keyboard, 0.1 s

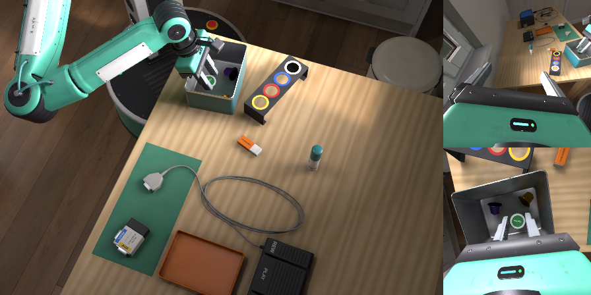R -71 1110 740, 35 93 -10, -28 0 -96, 36. L 366 836 911, -22 38 -90, -82 43 38, 110. Camera 1973, -3 90 44, 100 4 0

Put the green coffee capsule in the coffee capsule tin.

R> f4 x6
